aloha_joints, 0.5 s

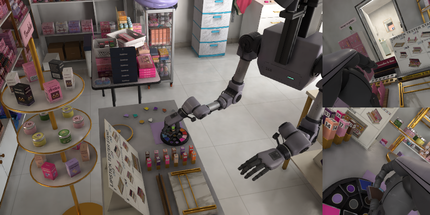R joints 1 5 98 -17 -57 33, 514 -354 30, 17 -5 -98, 88 -45 17, 11, tips 16 28 108, 22 63 110, 5 45 63, -12 42 56, -28 40 51. L joints 10 0 120 23 -65 -4, 570 188 222, 43 -34 -84, -86 13 -49, 96, tips 15 12 123, 26 -105 124, 5 -106 125, -16 -106 122, -40 -102 103. Torso joints 504. Base. Camera 1370 534 1102, -54 -61 -58, -75 66 0
[0.174, 0.002, 2.095, 0.394, -1.136, -0.067, 1.00, 0.015, 0.012, 0.123, 0.026, -0.105, 0.124, 0.005, -0.106, 0.125, -0.016, -0.106, 0.122, -0.040, -0.102, 0.103, 0.016, 0.093, 1.704, -0.291, -0.989, 0.581, 0.11, 0.016, 0.028, 0.108, 0.022, 0.063, 0.110, 0.005, 0.045, 0.063, -0.012, 0.042, 0.056, -0.028, 0.040, 0.051, 0.504, 0.000, 0.000, 0.000]

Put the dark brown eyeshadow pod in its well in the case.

[0.174, 0.002, 2.095, 0.394, -1.136, -0.067, 1.00, 0.015, 0.012, 0.123, 0.026, -0.105, 0.124, 0.005, -0.106, 0.125, -0.016, -0.106, 0.122, -0.040, -0.102, 0.103, 0.001, 0.089, 1.664, -0.310, -0.915, 0.562, 0.13, 0.016, 0.027, 0.108, 0.022, 0.064, 0.110, 0.005, 0.045, 0.063, -0.012, 0.041, 0.056, -0.027, 0.040, 0.051, 0.504, 0.000, 0.000, 0.000]
